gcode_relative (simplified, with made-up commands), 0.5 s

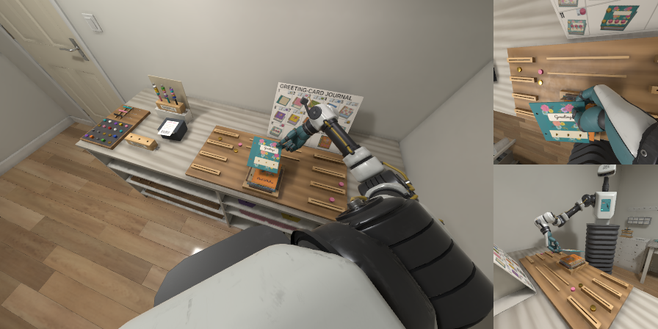R 438 -365 178, 4 93 -37, 34 -36 -87, 0, tips 19 58 116, 24 69 126, 7 68 126, -10 40 66, -22 39 60. Base. Head -25 55. Camera 58 -36 733, 52 -24 -82, -42 -91 0

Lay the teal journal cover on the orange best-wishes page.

G91 G1 X-0.5 Y0.0 Z0.2
M100 (base) 0.0 -0.4 1.3
